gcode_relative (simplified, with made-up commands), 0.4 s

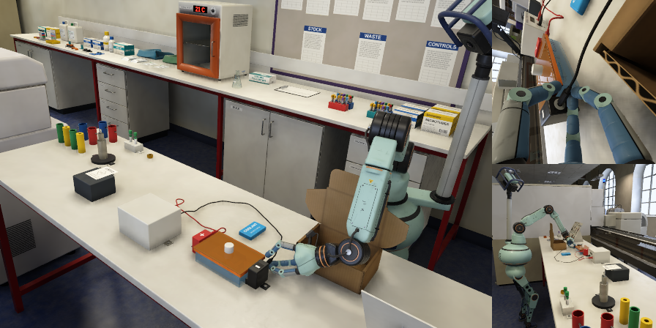R 481 -310 932, -7 -88 -47, 18 46 -87, 12, tips 0 -30 146, 5 0 147, -6 1 146. Base. Camera 1448 -126 1697, -87 -26 -41, -31 95 5

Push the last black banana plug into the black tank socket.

G91 G1 X2.4 Y1.8 Z0.2 A0.0 B0.0 C0.0 S0.0
M100 (index) 3.1 -0.5 0.1
M100 (middle) -2.5 -0.1 0.2
